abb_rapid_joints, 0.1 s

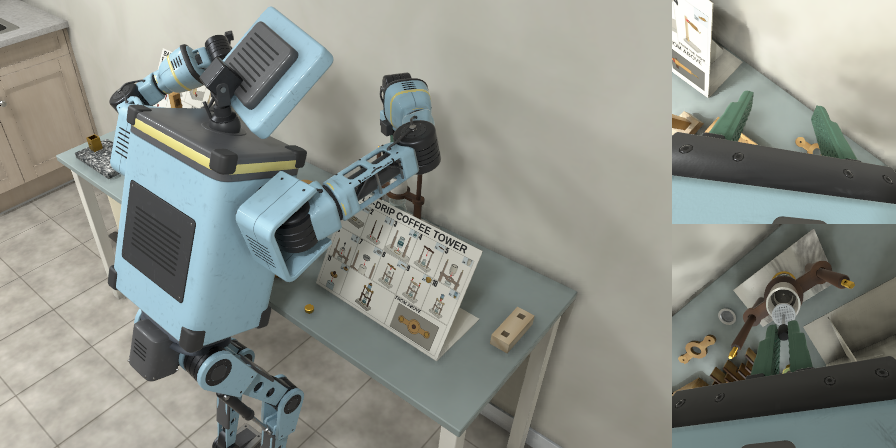R joints 126 19 -100 72 -78 89 71, 587 -111 286, 3 -1 -100, -34 -94 0, 11. L joints 86 72 -40 116 -127 93 57, 527 468 373, 63 31 -71, 44 -90 0, 68. Torso joints 444. Base. Camera -627 -1024 1207, 57 55 -61, 68 -74 -3
T_ROB_R: MoveAbsJ [125.8,18.9,-99.5,72.0,-78.1,88.7,71.5], vmax, fine, tool0;
T_ROB_R: g_MoveTo 11.5;
T_ROB_L: MoveAbsJ [85.6,72.4,-40.1,116.4,-126.9,93.4,56.8], vmax, fine, tool0;
T_ROB_L: g_MoveTo 68.3;
Set_torso [444.1];
Set_base [0.0,0.0,0.0];

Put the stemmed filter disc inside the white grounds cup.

T_ROB_R: MoveAbsJ [123.1,18.2,-100.2,69.2,-78.7,87.5,69.3], vmax, fine, tool0;
T_ROB_R: g_MoveTo 0.1;
T_ROB_L: MoveAbsJ [85.6,72.5,-40.0,116.5,-126.8,93.4,56.8], vmax, fine, tool0;
